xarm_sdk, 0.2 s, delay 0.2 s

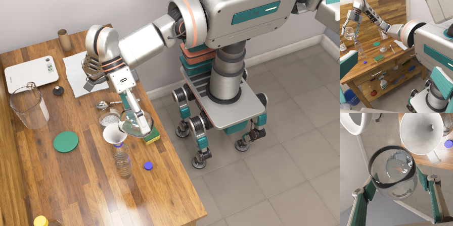R 468 -606 1176, 65 11 -75, -75 -7 -66, 80. L 400 71 1340, -45 -84 -31, -78 54 -32, 144. Camera 1026 -745 2018, -54 23 -81, 40 92 -1
right.set_servo_cartesian([467.9, -606.1, 1176.5, -138.7, 2.1, -82.5])
right.set_gripper_position(470)
left.set_servo_cartesian([399.9, 71.0, 1339.8, -134.4, -63.6, -167.2])
left.set_gripper_position(850)

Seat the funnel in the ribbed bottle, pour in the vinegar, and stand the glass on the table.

right.set_servo_cartesian([463.3, -609.3, 1179.1, -135.8, 11.8, -80.9])
right.set_gripper_position(404)
left.set_servo_cartesian([399.7, 71.1, 1339.8, -134.4, -63.6, -167.3])
